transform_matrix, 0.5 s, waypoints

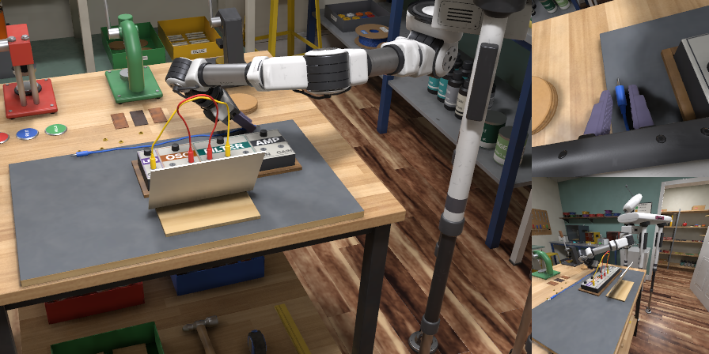R 642 162 35, -57 -43 -70, -61 80 1, 23. Base. Camera 131 1635 909, 25 -80 -55, -95 -31 2
matrix: -0.553 -0.606 -0.571 0.642 -0.427 0.795 -0.430 0.162 0.715 0.006 -0.699 0.035; gripper: 0.023
base: 0.000 0.000 0.000

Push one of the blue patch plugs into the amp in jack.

matrix: -0.550 -0.607 -0.574 0.642 -0.422 0.795 -0.436 0.162 0.720 0.002 -0.693 0.034; gripper: 0.001
